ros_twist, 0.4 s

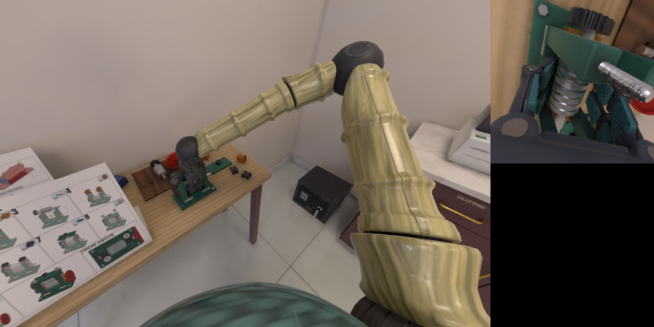R 646 95 853, 34 19 -92, 82 43 38, 55. Camera 133 -19 1361, 74 -17 -65, -23 -97 0

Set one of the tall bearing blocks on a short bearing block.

twist: {linear: {x: -0.002, y: -0.001, z: 0.069}, angular: {x: 0.00, y: 0.00, z: 0.00}}
gripper: {position: 0.055}
